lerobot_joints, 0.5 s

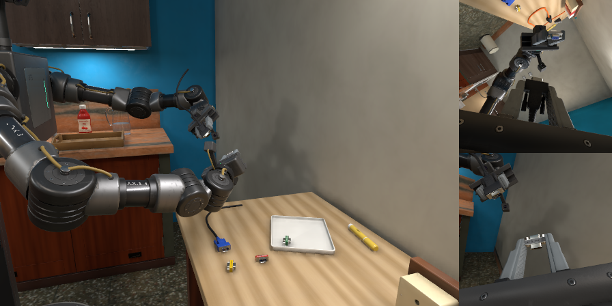R joints 47 49 -56 76 -6 43 -149, 670 -264 202, 47 87 13, 72 -47 50, 30. L joints 74 -4 -48 38 -69 30 -22, 619 -149 262, -17 -97 -17, 66 -24 72, 33. Torso joints 720. Camera 407 -1095 440, 29 92 -25, 96 -30 0
{"right_j1.pos": 47.0, "right_j2.pos": 48.9, "right_j3.pos": -56.3, "right_j4.pos": 75.9, "right_j5.pos": -5.9, "right_j6.pos": 43.3, "right_j7.pos": -148.5, "right_grip.pos": 27, "left_j1.pos": 73.9, "left_j2.pos": -3.6, "left_j3.pos": -47.5, "left_j4.pos": 37.5, "left_j5.pos": -69.3, "left_j6.pos": 29.7, "left_j7.pos": -21.6, "left_grip.pos": 30, "t1.pos": 720.5}

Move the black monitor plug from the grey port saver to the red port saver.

{"right_j1.pos": 40.6, "right_j2.pos": 50.2, "right_j3.pos": -47.5, "right_j4.pos": 88.8, "right_j5.pos": -7.1, "right_j6.pos": 8.2, "right_j7.pos": -131.7, "right_grip.pos": 0, "left_j1.pos": 74.0, "left_j2.pos": -3.6, "left_j3.pos": -47.5, "left_j4.pos": 37.4, "left_j5.pos": -69.3, "left_j6.pos": 29.8, "left_j7.pos": -21.5, "left_grip.pos": 0, "t1.pos": 720.5}
